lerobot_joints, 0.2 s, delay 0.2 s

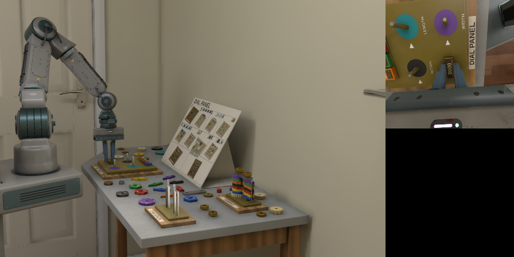R joints -64 34 -68 139 45 38 71, 370 15 44, -4 -10 -99, -94 34 1, 15. Torso joints 444. Base. Camera -708 -1624 513, 67 72 -18, 74 -68 1
{"j1.pos": -64.5, "j2.pos": 34.2, "j3.pos": -67.8, "j4.pos": 139.4, "j5.pos": 45.1, "j6.pos": 38.0, "j7.pos": 71.2, "grip.pos": 13, "t1.pos": 443.5, "forward.pos": 0.0, "left.pos": 0.0, "turn_left.pos": 0.0}

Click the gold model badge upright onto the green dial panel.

{"j1.pos": -62.5, "j2.pos": 34.8, "j3.pos": -65.5, "j4.pos": 139.5, "j5.pos": 46.8, "j6.pos": 36.9, "j7.pos": 69.9, "grip.pos": 0, "t1.pos": 443.3, "forward.pos": 0.0, "left.pos": 0.0, "turn_left.pos": 0.0}
